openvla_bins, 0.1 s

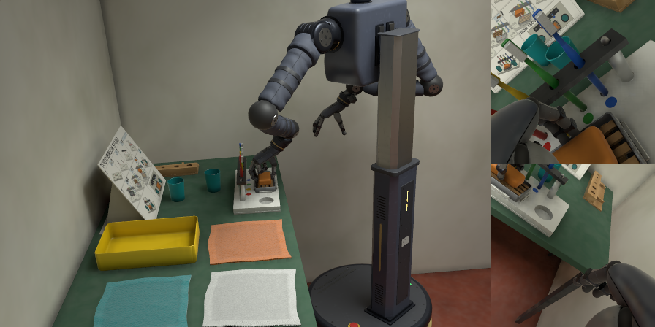R 358 -129 2250, 7 92 38, -99 4 9, 96, tips 15 -12 123, 21 106 124, 4 106 125, -13 107 122, -28 104 102. L 72 51 2070, 7 92 38, 100 -6 -3, 45, tips 15 -16 124, 23 -76 125, 6 -76 125, -10 -43 56, -22 -42 51. Base. Camera 906, -7 -92 -38

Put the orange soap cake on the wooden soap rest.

128 128 128 128 128 128 255 128 128 128 128 128 128 128 128 128 128 128 128 128 128 128 128 128 128 128 128 128 84 128 136 129 128 124 130 128 124 130 128 128 128 128 128 128 128 128 128
